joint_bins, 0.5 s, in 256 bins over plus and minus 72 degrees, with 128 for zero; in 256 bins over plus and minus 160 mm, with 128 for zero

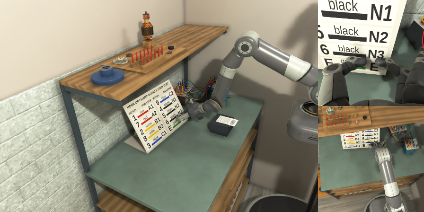R joints -5 57 -6 108 17 -49 108, 781 -17 59, 85 -6 -53, -8 -100 -1, 20, tips 0 -23 158, 30 125 157, 0 20 160, -30 124 157. Torso joints 848. Base. Camera 160 1200 910, 47 -73 -49, -86 -51 -6

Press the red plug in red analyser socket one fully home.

129 130 128 121 125 134 127 34 128 128 128 128 128 128 128 128 128 128 128 128 128 128 128 128
